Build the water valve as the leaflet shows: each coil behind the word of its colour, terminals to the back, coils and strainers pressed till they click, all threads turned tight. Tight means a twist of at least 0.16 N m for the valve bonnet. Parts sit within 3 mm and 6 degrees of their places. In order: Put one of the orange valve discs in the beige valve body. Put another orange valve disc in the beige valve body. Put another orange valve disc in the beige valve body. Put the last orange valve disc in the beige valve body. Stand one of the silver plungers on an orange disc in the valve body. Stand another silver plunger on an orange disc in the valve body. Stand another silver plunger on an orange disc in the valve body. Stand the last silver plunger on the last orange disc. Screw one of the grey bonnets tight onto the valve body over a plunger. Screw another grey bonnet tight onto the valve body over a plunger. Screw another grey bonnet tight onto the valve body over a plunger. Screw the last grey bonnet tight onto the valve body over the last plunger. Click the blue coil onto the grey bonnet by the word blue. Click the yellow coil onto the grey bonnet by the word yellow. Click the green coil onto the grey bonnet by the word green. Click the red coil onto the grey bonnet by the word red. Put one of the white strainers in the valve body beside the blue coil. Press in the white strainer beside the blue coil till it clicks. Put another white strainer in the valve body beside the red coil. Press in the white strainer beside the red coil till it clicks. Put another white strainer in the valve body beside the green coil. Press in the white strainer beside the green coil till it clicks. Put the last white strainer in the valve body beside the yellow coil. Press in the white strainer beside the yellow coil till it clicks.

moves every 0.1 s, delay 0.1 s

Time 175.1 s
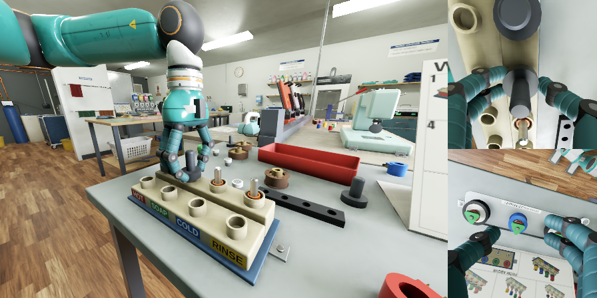C516 R594485216500600500404500527050t500466646i512533647m488533647e596445143 L483530320500600500571500571032t500525645i512475647m488475647e409472330

L499500500500542500500
L499500501500535500500
L499500501500529500500
L499500500500523500500
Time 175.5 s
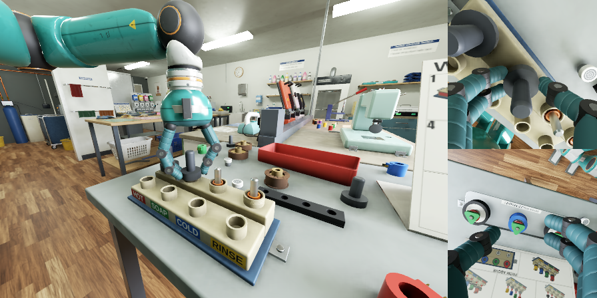C516 R594485216500600500404500527050t500466646i512533647m488533647e596445143 L483530320500600500597500523032t500525645i512476647m488476647e409472330

L499500500501517500500t500486495i500509497m500510497
L499501501501510500500
hold
hold
